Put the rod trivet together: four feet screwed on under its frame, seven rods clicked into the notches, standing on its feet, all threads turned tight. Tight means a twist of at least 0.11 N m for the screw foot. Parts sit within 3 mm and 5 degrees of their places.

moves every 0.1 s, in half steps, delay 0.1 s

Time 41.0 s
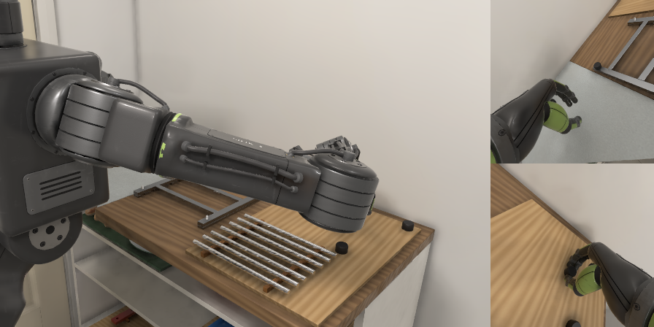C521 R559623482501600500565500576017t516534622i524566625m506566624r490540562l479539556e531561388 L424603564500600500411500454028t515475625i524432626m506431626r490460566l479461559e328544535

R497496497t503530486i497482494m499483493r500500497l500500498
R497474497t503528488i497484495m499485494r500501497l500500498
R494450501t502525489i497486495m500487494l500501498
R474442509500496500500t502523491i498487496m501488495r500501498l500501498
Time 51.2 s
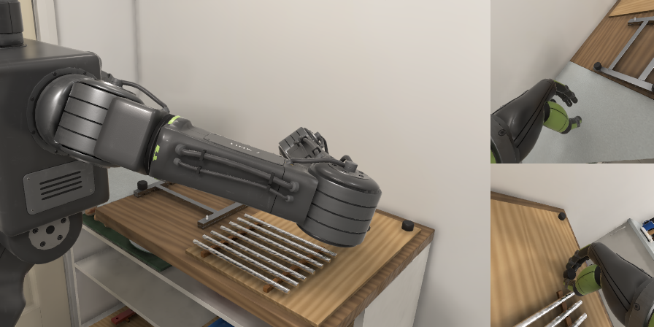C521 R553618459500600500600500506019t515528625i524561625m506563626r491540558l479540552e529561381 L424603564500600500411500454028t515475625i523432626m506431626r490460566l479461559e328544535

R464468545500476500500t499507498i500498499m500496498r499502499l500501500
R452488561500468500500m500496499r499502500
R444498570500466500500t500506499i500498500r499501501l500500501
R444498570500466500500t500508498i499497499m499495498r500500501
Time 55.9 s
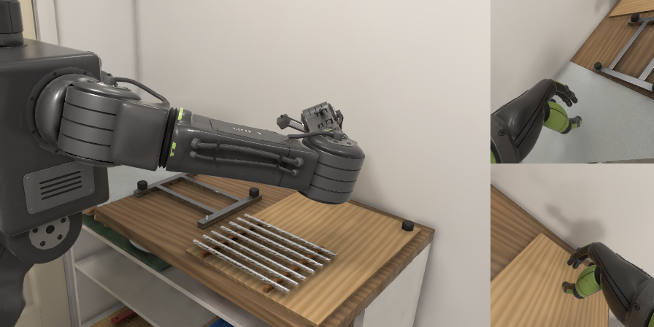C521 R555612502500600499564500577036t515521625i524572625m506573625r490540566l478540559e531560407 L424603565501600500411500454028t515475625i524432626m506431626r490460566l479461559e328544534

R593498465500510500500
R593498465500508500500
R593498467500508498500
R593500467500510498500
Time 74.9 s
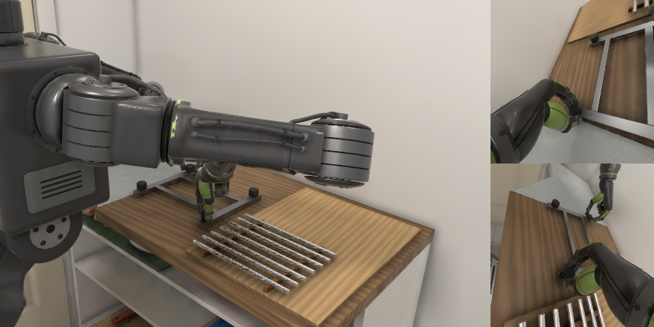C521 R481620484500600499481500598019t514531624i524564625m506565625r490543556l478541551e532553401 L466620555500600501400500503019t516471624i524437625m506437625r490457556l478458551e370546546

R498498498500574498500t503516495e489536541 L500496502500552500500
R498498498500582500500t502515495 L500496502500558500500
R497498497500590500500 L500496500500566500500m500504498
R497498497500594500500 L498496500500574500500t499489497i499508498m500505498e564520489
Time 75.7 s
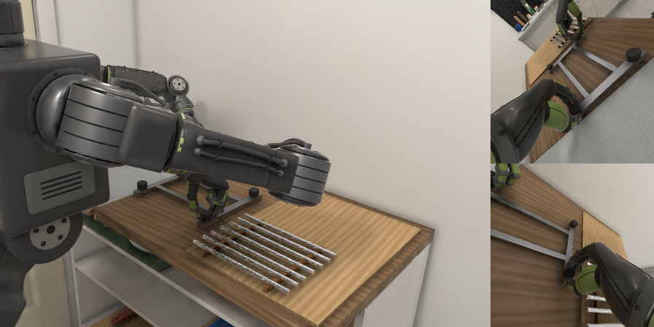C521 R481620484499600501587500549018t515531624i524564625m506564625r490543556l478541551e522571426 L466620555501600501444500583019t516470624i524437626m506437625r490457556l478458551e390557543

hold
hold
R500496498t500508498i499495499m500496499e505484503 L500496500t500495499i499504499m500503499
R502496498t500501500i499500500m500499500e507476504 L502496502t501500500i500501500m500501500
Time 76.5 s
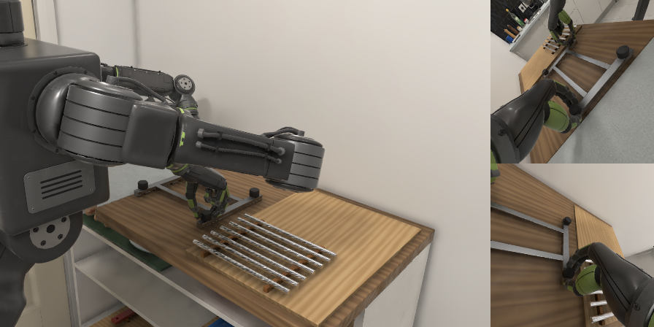C521 R481620484500600501590499544024t516528624i524567625m506566625r490543556l478541551e521567430 L467620555501600501448499586024t516473624i524434626m506434626r490457556l478458551e393557542

R501494496500406502500t500497500i500502500r500499504l501498505 L497494495500412500500i500497500m500497500r500502506l501502505e414478518
R501494496500402500500r500497504e537464406 L497494493500414500500t500501500r500501504
R500494498500402500500r500497504l500500502 L499494494500424498500r500500503l500500502
R500496498502404500500r500499504l500500502e520456427 L501496496500434498500r500500502l500500502
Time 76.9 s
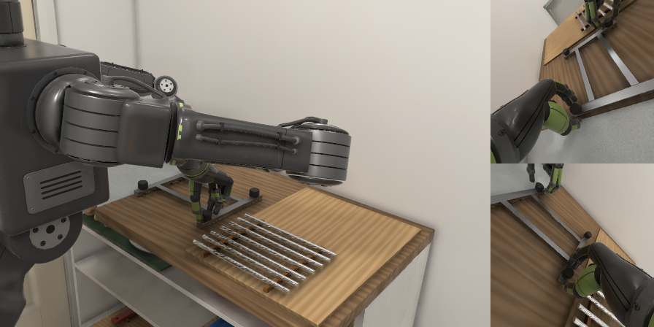C521 R481619484500600499546501589033t515523624i524571625m506571625r490541561l479539555e529558414 L466619555499600501409499542034t515477624i524429625m506429625r490460561l479461555e376552546

R502496498502412502500r500501503 L500496498500444500500r500500502
R502496500502420502500r500500502l500500502 L498496498498448500500r500500502
R500496500502430502500r500500502 L499498496498452500500r500500502l501500502
R500496500502438500500l501500502 L499496496500456500500r500500502
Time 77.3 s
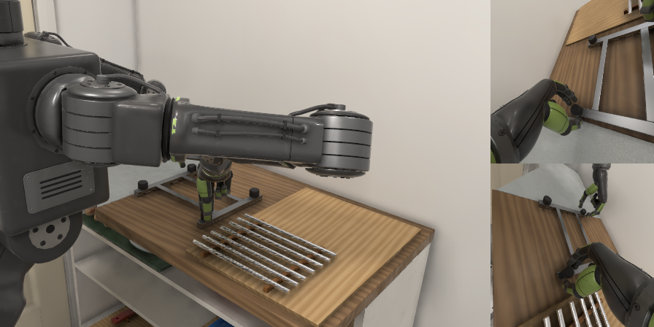C521 R482619484501600499489501599033t515523624i524571625m506571625r490541564l478539557e532548403 L466619555500600502400500504034t515477624i524429626m506429625r490460563l478461557e371544546

R500496500502446500500 L499496496500454500500r500500502
R500498500500452500500 L498498498500450500500l500500501
R500498500500454500500 L498498498500442500500e515504499
R500498500500454500500e499502514 L500498498500430500500
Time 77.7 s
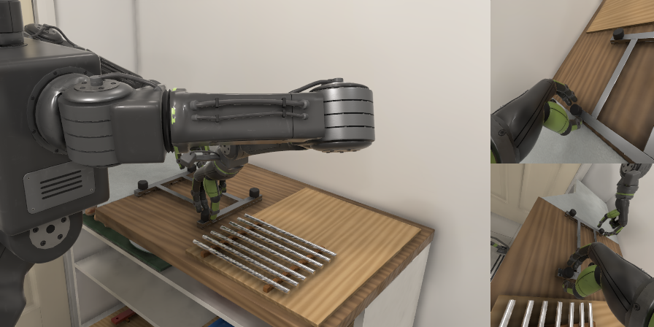C521 R482619484501600499444501583033t515523624i524571625m506571625r490540566l479539559e532540406 L466619555500600501406500465034t515477624i524429626m506429625r490460566l479461559e372541546

R498498500500448500500 L502498498500416500500
R498498500502438502500 L504496499502406500500
R498504498500426502500 L500504498500402502500
R498500500500416500500 L500500500500400502500e581522485
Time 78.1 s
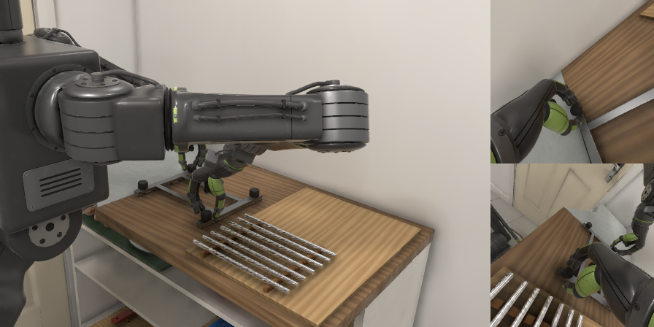C521 R482619484500600499416501555033t515523624i524571625m506571625r490540566l479539559e532544409 L467619555500600501442501419034t515477624i524429626m506429625r490460566l479461560e380544546

R496500499500408500500e481520572 L500500500500396502500
R496500499500404500500 L498500498502396502500
R498498502500402500500 L498500498500398502500e585528467
R498502500500410500500 L498502498500404502500
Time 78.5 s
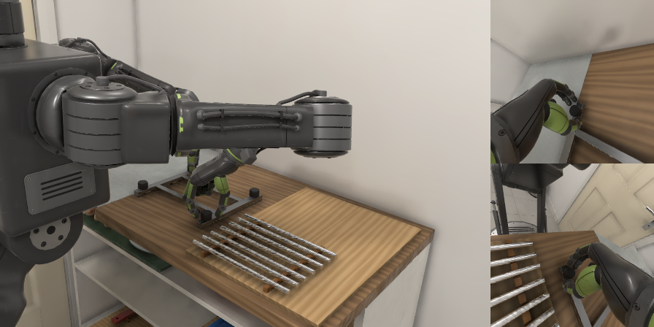C521 R482619484500600500400500491033t515523624i524571625m506571625r490540566l479539559e528549423 L467619555501600501513501401034t515477624i524429626m506429625r490460566l479461560e397549542

R498500500500444498500 L499502496500440502500
L497502495500478502500
R498498498500496498500
hold
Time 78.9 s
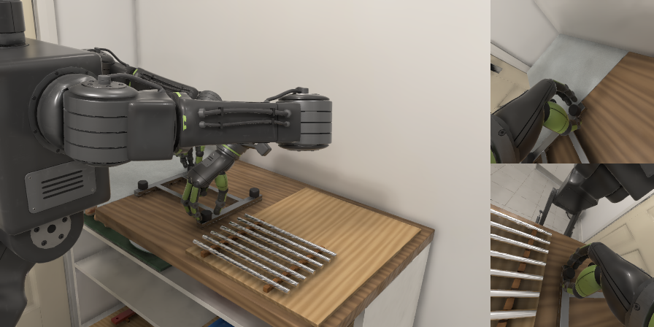C521 R481620484500600500413500450033t515523624i524571625m506571625r490540566l479539559e524550433 L467620555500600501556501417034t515477624i524429626m506429625r490460566l479461560e406553537

R500498500
Rt500505500i500495500m500495500 Lt500496500i500506500m500505500
R498498500 L498498500
Ri500494500m500495500 Lt500496500i500506500m500505500
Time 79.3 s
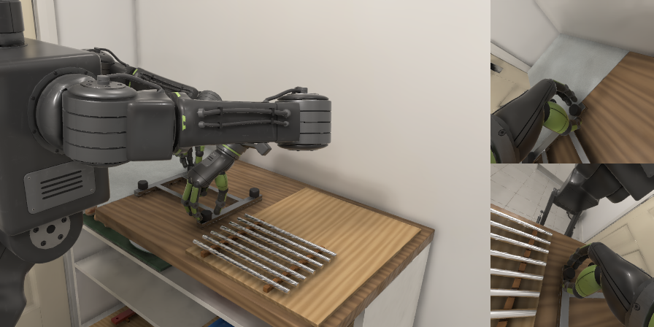C521 R482620484500600500413500450031t515524624i524570625m506570625r490540566l479539559e524550433 L467620554500600501556501417032t515477624i524430626m506430625r490460566l479461560e407553537

Rt500504500i500495500m500496500 Lt500496500i500504500m500505500
R498498500500502500500t500502499i499498499m500498499
Rt501513496i498494498m500494497r500500498l500500498 L498498500500502500500t500496500
R498498500500510500500t502522492i498489496m500490495r500500497 L498498500500510500500t501490497i499507498m500505498r500500499l500500499
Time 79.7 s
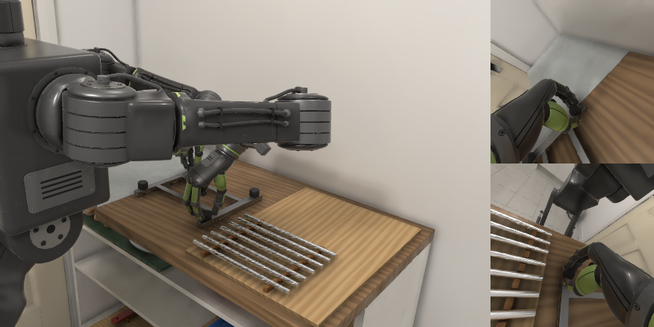C521 R481620484500600500413500450021t515528624i524564626m506565626r490540566l479539559e524550433 L467620554500600501556501417021t515472624i524436626m506436626r490460566l479461560e406553537

R498498498500544500500t502526490i498486495m500487494r500500497l501500497e517494469 L498498498500546498500t502479493i498512496m500510495r500500497l501500497e470482516
R498498498500582498500t502527490i498486495r500500497 L498498498500586498500t502478492i498512496m500511495
R500498498500598498500t503526490r500500497l501501497e534488419 L497496497500606500500t501480494r500500497l501499497
R500498498502600500500r500500497 L497494497500608500500t501482495m500509497r500500497l501500497e414476529
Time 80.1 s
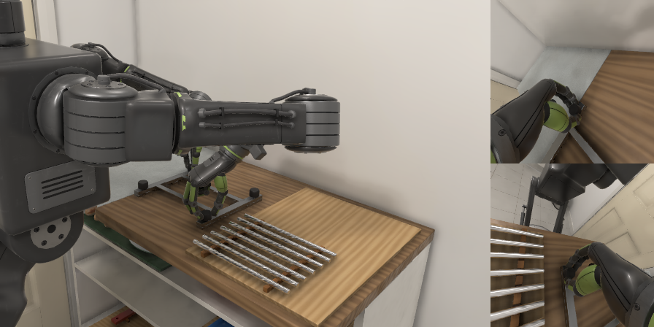C521 R481620484501600499402501480018t515531623i524563625m506564624r490540563l479539556e527550426 L467620555500600501525501403018t516470624i524438625m506437625r490460564l479461557e400550540

R500498498502590500500t504523491i498488496m499488495r500500497l500500498 L497496497498608498500t500484495i498510497r500500497l500500498
R500498498502580500500t503522492i498489497m499489496r500500497l500500498 L497496497498606498500t500486495i499509497m499508497r500500497l500500498e417478517
R498498498500568500500t502515495i499493498m500493497l500500498 L497498497500598498500t500488497i499508498m499507498r500500497l500500498
R498496498500560500500t502512496m500494498r500501498l500501498 L498496498500588498500t500490497i499507498m500506498l500499498
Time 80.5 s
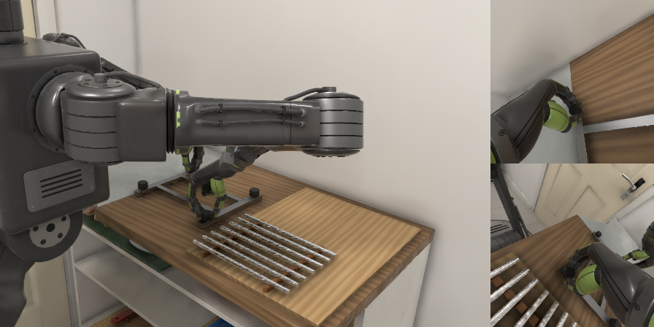C521 R482620484501600499408501539018t515531623i524563625m506564624r490540560l479540554e531545412 L467620555500600501457500410018t516470624i524437625m507437625r490460561l479461555e381545546

R498498498502550500500t502513496 L498496500498576498500t500491498r500499498l500499498
R498498498502542500500t502513496i498494498r499501498l500501499e499486494 L498496500498566500500t500491498i499506499m500505498e484476501
R498498498500538500500e497476503 L498496500500556500500t500492498i499505499r500499499l500499499
R498498498500536500500 L500496500500548498500t500492498m500504498r500499499
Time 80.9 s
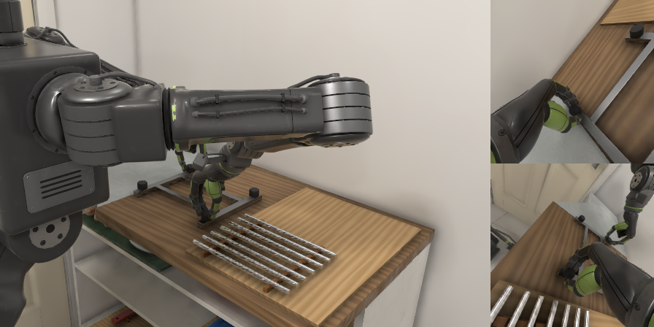C521 R481620484500600500435500576019t515530623i524563625m506564624r490541557l479541551e532539408 L466620555499600501409500457019t515471624i524438626m506437625r490460558l479460552e373541546

R498496498500538500500t502515496i499492498m500493498r500502499l500501500 L498496500500540498500t500493499i499504499m500503499
R498498498500540500500 L500496500500536500500t500494499i499503499r499498500
R498498498500546500500t502515495 L500496500500536500500m500502499l500500501
R498498498498552500500t502516495m500492497 L500496500500538498500t499495499r500499501
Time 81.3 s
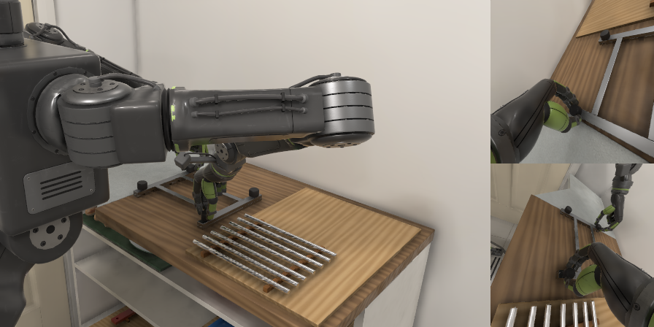C521 R481620484500600500458500591018t515530624i524564625m506564625r490543556l478542551e532540406 L466620555500600501401500488020t516472625i524438626m506437625r490458557l478459551e373540546

R498498498500560500500t503517494i498491497 L498498500500542498500t499496499i500503499m500501499r500501502l501500502
R498498498500568500500t503518494i498490497m500491496e495544515 L498498500500546500500r500501502l501501502
R498498498500576500500t502515495i499492497m500492496 L498496500500552500500t498496499r500501502
R498498498500584500500t502516494i499491497m500491496 L498496500502558500500t498494498i499504499m500503499e529530496
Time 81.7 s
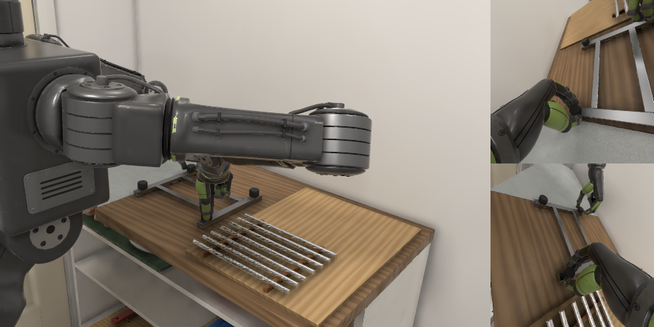C521 R481620484500600500501500600018t515531623i524564625m506564625r490543556l478542551e532550405 L466620555500600501402500518020t516472625i524437626m506436625r490458559l479459553e372548546

R498498498500592500500t502517494i498490497 L498498500502566500500t498493498i499505499m500504499r500500499
R497498497500596500500t502519494e469542587 L498498500500576500500t499493498i499506498r500499498l500499499
R497498497498600498500t503519493i498489497m499490496 L498498500500582500500t499492498i499507498m500505498l500499498
R498498498498596498500e454536590 L498498500500580500500r500499498
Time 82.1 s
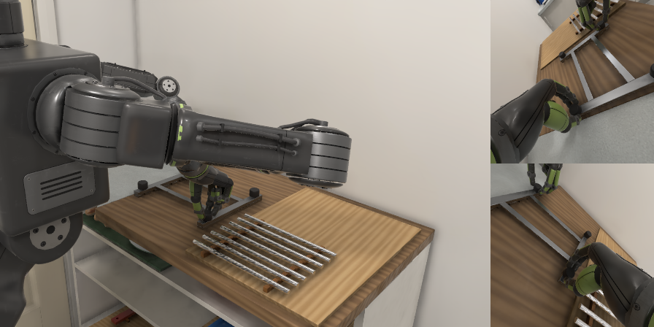C521 R481620484499600501563500578018t515531623i524564625m506564625r490543556l478542551e528560419 L466620555500600501421499562019t515471624i524437626m506436626r490458559l479460554e381554545

R497498495498560500500t502519494 L498496498500552500500r500499498l500499498
R499496496498522500500
Rt502517494i498490497m500492497 L497496497502504502500
hold
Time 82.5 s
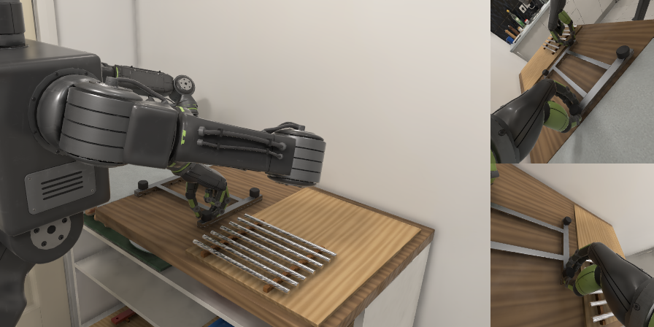C521 R481620484500600501591500542018t516531624i524564625m506564624r490543556l478542551e522566431 L467620555501600500450500587019t515471624i524437626m506436625r490457557l478458551e393557542

Rt501516495i498491497
Rt501515495m500493497
Rt501511497i499493498m500494498 Lt500494499i499505499m500504499
R500498498t500504499i500498499m500498499e503484503 Lt500498500i500502500m500501500
Rt500499500i500501500m500501500e505476505 L500496500t500501500i500499500m500499500
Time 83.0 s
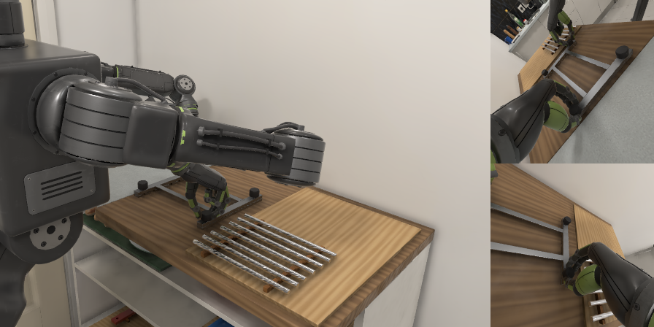C521 R481620484500600501591500542018t516531624i524564625m506564625r490543556l478542551e521566431 L466620555500600501451500587019t515471624i524437626m506436625r490457556l478458551e393557542

R500498498t500497500i500503500m500503500 Lt500503500i500497500m500497500
R500498498500490500500t500496500i500505500m500505500e507480497 L500498498500492500500t500505499i500495499m500495499
R500496498500456500500t500494500i499506500m500506500r500498504l501498502e522464472 L498496498500456500500t500506500i499493499m500494499r500501502l500502504e453490517
R500496498500420500500i499504500m500503500r500499504l501497503 L498496498502422500500t500504500r500502506l500501503
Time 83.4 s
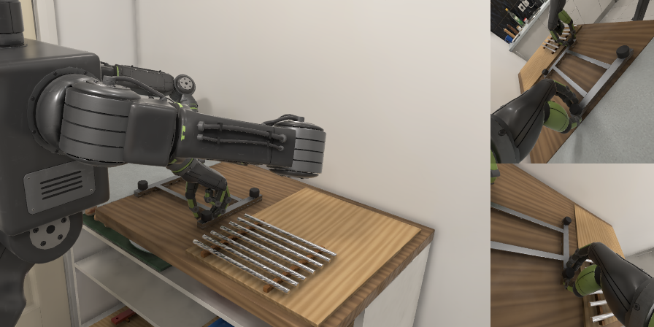C521 R481620484500600501590500544025t516527624i525567625m506567625r490543556l478542551e522561432 L467620555500600501449499586026t515473624i525433626m506433626r490457556l478458551e393556542

R501494496500404500500r500498507l500498505 L497494495500410500500i499498500m500499500r500501505l501502505
R501494496500400500500t499499500 L497492493500414498500l500500503e428472511
R501496496500400500500r500500503l500500502 L499494496500424498500r500500502l500500503e451462508
R502496498500402500500r500500502l501500502 L501494496500434498500r500500502l500500502
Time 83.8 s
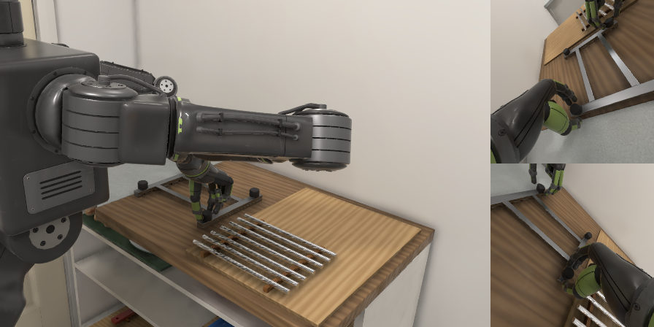C521 R481619484500600500545500590033t516523624i524571625m506570625r490540563l478539556e530552416 L466620555499600502409499541034t515477624i524429625m506429625r490459562l478460556e376551546

R500496498500410502500r500500502 L499498496498442500500
R500492500502420502500l500500502e503470478 L500492498498450500500r500500502l500500501e506446499
R500496500502430502500r500500502l500500502e497438503 L498498498500454500500l500500501e513452499
R500498500502440502500r500500501 L501498496500458500500
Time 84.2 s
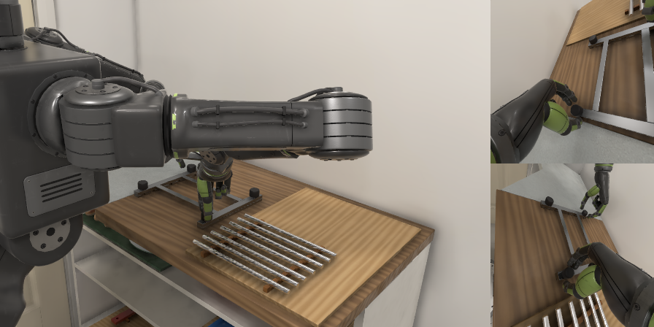C521 R481619484501600499479502598033t515523624i524571625m506570625r490540565l479539558e532544405 L466619555500600501400500499033t515477624i524429625m506429625r490459564l478460558e373541546

R502496502502450500500e491448525 L499500496500456500500r500501501e506494501
R502498500502458500500e496492511 L498498498500452500500
R500498500500460500500e502528498 L498496498500442500500l501501501
R498498498500458500500 L500496498500432500500
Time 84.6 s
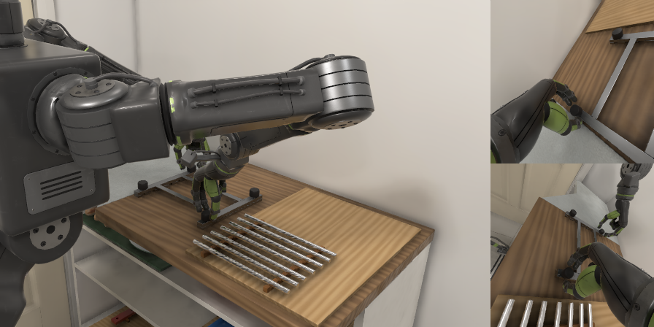C521 R482619484501600499444501583033t515523624i524571625m506570625r490540566l479539559e531533409 L466619555500600501406500466033t515477624i524429625m506429625r490460566l478460559e374538546

R498498498500452500500 L502498498500418500500
R500500498500442500500 L502498498500406500500
R498500500500426502500 L500500500500400500500e573516491
R498500500500414502500 L500500500502398502500
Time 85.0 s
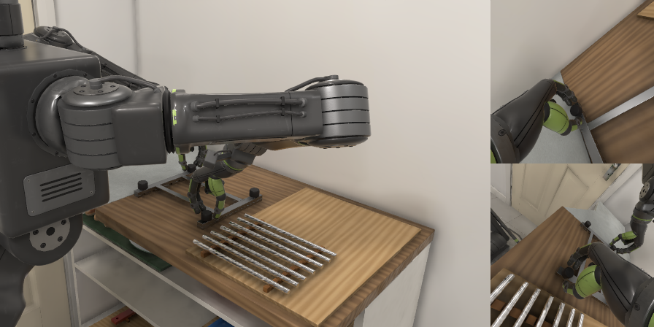C521 R482619484501600499418501557033t515523624i524571625m506570625r490540566l479539559e532542410 L467619554500600501441501420033t515477624i524429625m506429625r490460566l479461560e380543546

R498500500500406500500 L502500498502396502500
R498502500500402500500e475520579 L500504498500396502500e590524470
R496500499500400500500 L498502498500396502500e587514465
R496500499500406498500 L498500498500404502500
